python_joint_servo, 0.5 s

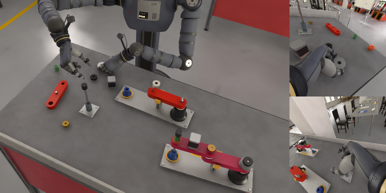R joints 98 60 -83 90 100 -45 56, 651 -227 261, 13 75 -64, 98 -17 0, 40, tips 15 9 124, 15 84 126, 6 44 75, -10 40 66, -21 39 60. L joints 36 4 -62 108 35 -61 62, 364 -226 13, -36 -62 -70, -86 50 0, 26, tips 16 -17 124, 15 -72 125, 6 -44 72, -10 -40 64, -21 -39 57. Torso joints 592. Base. Camera 1448 40 1077, -64 -1 -77, -8 100 5
right.servo_j([1.709, 1.045, -1.448, 1.564, 1.745, -0.784, 0.983])
right.gripper.move(0.040)
right.move_thumb(0.015, 0.009, 0.124)
right.move_index(0.015, 0.084, 0.126)
right.move_middle(0.006, 0.044, 0.075)
right.move_ring(-0.010, 0.040, 0.066)
right.move_little(-0.021, 0.039, 0.060)
left.servo_j([0.623, 0.061, -1.090, 1.881, 0.615, -1.071, 1.086])
left.gripper.move(0.026)
left.move_thumb(0.016, -0.017, 0.124)
left.move_index(0.015, -0.072, 0.125)
left.move_middle(0.006, -0.044, 0.072)
left.move_ring(-0.010, -0.040, 0.064)
left.move_little(-0.021, -0.039, 0.057)
torso.move(0.592)
base.move(0.000, 0.000, 0.000)

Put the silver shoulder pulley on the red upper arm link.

right.move_thumb(0.015, 0.010, 0.124)
right.move_middle(0.006, 0.044, 0.074)
right.move_little(-0.021, 0.040, 0.060)
left.servo_j([0.639, 0.041, -1.054, 1.952, 0.564, -1.172, 1.176])
left.gripper.move(0.011)
left.move_thumb(0.016, -0.031, 0.122)
left.move_index(0.017, -0.060, 0.123)
left.move_middle(0.006, -0.044, 0.066)
left.move_ring(-0.010, -0.040, 0.058)
left.move_little(-0.021, -0.040, 0.053)
